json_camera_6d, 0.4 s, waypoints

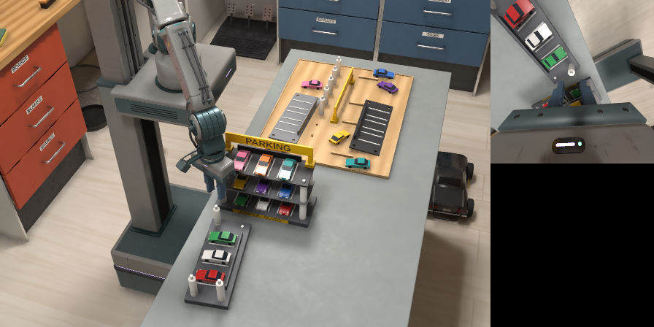R -75 71 1530, 5 74 67, -73 -43 53, 30. Base. Camera 2041, -4 -74 -67
{"arm": {"position": [-0.075, 0.071, 1.530], "rotation": [-0.679, 0.518, -0.521, -0.733, -0.428, 0.529], "gripper": 0.030}, "base": [0.000, 0.000, 0.000]}

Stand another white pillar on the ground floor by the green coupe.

{"arm": {"position": [-0.049, -0.030, 1.505], "rotation": [-0.678, 0.520, -0.519, -0.733, -0.430, 0.527], "gripper": 0.035}, "base": [0.000, 0.000, 0.000]}
